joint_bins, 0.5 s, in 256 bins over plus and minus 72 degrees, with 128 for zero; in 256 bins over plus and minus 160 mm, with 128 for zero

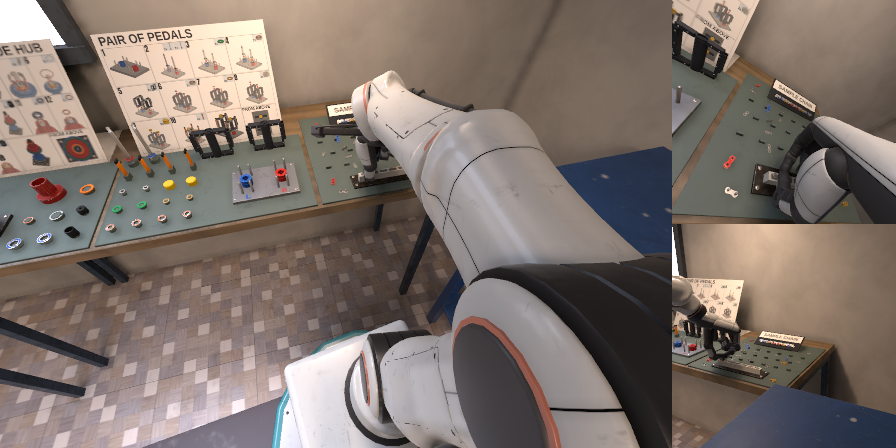R joints 16 -18 128 -29 39 13, 504 -164 28, 1 -6 -100, 89 -46 4, 0, tips 24 56 154, 27 74 157, 9 62 98, -14 58 87, -30 55 79. Torso joints 251. Base. Camera 11 110 510, 59 -21 -78, -36 -93 -1

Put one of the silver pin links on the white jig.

129 127 129 133 126 116 0 128 128 128 128 128 128 128 128 128 128 128 128 127 127 127 128 128 128 128
